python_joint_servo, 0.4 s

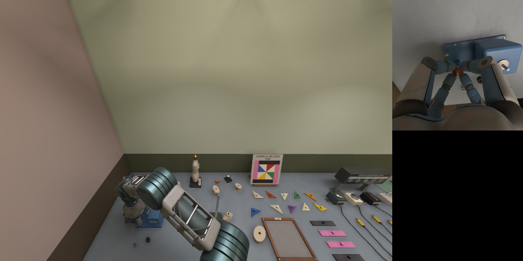R joints -42 -25 55 78 0 46 -157, 366 544 71, 0 0 -100, -72 -69 0, 21, tips 0 -20 157, 21 0 157, 0 20 158, -19 0 158. Torso joints 573. Base. Camera 29 175 868, 85 11 -51, 13 -99 0
arm.servo_j([-0.740, -0.430, 0.963, 1.367, 0.002, 0.808, -2.736])
arm.gripper.move(0.021)
arm.move_thumb(0.000, -0.020, 0.157)
arm.move_index(0.021, 0.000, 0.157)
arm.move_middle(0.000, 0.020, 0.158)
arm.move_ring(-0.019, 0.000, 0.158)
torso.move(0.573)
base.move(0.000, 0.000, 0.000)

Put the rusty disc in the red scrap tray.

arm.servo_j([-0.738, -0.432, 0.946, 1.371, 0.002, 0.820, -2.736])
arm.gripper.move(0.018)
arm.move_thumb(0.000, -0.019, 0.157)
arm.move_index(0.020, 0.000, 0.156)
arm.move_middle(0.000, 0.018, 0.157)
arm.move_ring(-0.018, 0.000, 0.157)
